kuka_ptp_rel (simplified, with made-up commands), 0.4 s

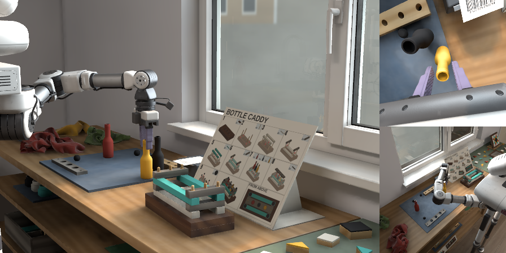R joints -55 101 82 113 76 93 -52, 683 -19 128, 0 0 -100, -12 -99 0, 38. Torso joints 587. Base. Camera -251 -1673 538, 55 82 -18, 83 -56 0

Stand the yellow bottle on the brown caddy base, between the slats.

PTP_REL {A1 -0.07, A2 -0.28, A3 0.50, A4 0.23, A5 0.45, A6 -0.37, A7 -0.03}
